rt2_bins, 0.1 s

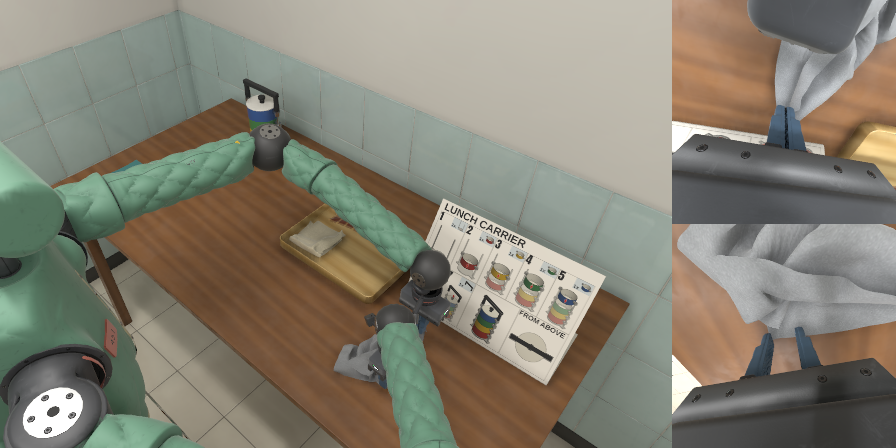R 692 -187 802, 1 0 -100, 95 32 1, 31. L 811 -130 858, 0 0 -100, -37 93 0, 2. Base. Camera 275 -745 1931, 33 66 -68, 89 -45 -1

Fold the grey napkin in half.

0 128 128 124 128 128 128 183 128 128 128 128 128 128 247 128 128 128
